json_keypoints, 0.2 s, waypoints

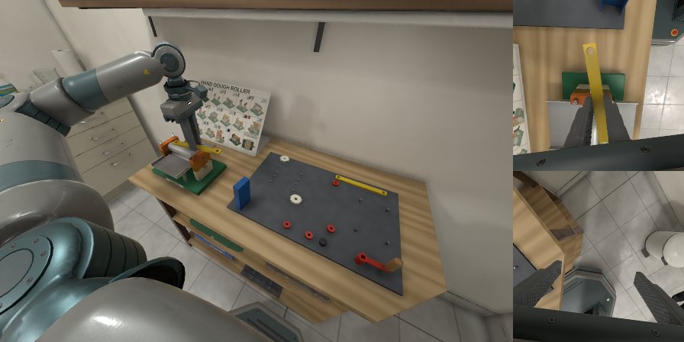R 405 -445 185, 0 0 -100, -69 -72 0, 128. L 456 471 190, 0 -1 -100, -98 -18 0, 19. Base. Head 29 44. Camera 125 40 546, 63 35 -70, 49 -87 0
{"right": {"points": [404.9, -444.9, 304.6, 455.9, -391.1, 184.6, 353.4, -497.9, 184.5]}, "left": {"points": [456.5, 472.5, 309.7, 436.9, 467.7, 189.8, 475.3, 474.7, 189.6]}, "base": [0.0, 0.0, 0.000], "head": [0.507, 0.769]}

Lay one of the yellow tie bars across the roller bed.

{"right": {"points": [405.2, -445.0, 304.7, 456.1, -391.3, 184.7, 353.6, -498.0, 184.7]}, "left": {"points": [443.2, 545.8, 307.8, 432.9, 545.4, 187.9, 453.3, 546.3, 187.8]}, "base": [-0.1, 0.1, 0.000], "head": [0.505, 0.769]}
